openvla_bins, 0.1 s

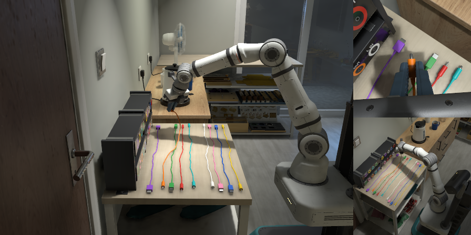R -28 -43 1523, -30 67 68, 79 -23 57, 11. Base. Camera 624, -1 -93 -36

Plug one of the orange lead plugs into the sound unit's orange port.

126 133 123 128 115 123 0 128 128 128
